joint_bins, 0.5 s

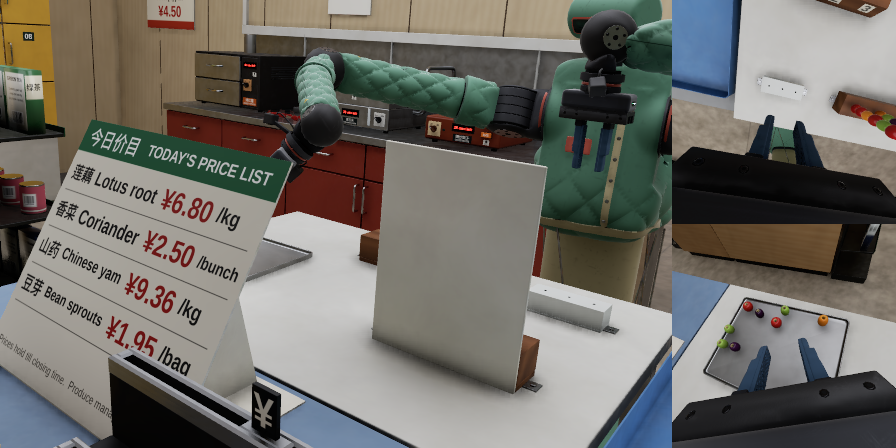R joints 113 62 -119 100 55 -91 -74, 833 -594 153, 26 -65 -71, -93 -38 0, 40. L joints 107 34 -90 102 -74 96 -121, 745 58 289, 0 0 -100, -16 -99 0, 28. Torso joints 611. Base. Camera 1923 207 476, -84 -46 -28, -49 87 5

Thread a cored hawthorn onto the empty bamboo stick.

106 112 122 72 133 146 136 93 128 128 128 128 128 128 128 64 128 128 128 128
